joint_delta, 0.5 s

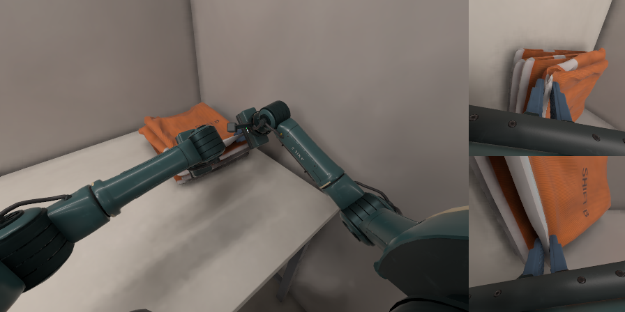R joints 38 31 -20 90 -145 70 -84, 644 -276 885, 71 14 -69, 68 15 72, 10. L joints 70 -8 -79 68 -160 90 172, 591 -84 889, 71 15 -69, 68 13 72, 11. Torso joints 337. Base. Head -23 39. Camera 108 -33 1276, 72 -30 -63, -39 -92 0

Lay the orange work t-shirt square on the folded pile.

R502503501503505508501512 L501500502502504504498510 B500500500
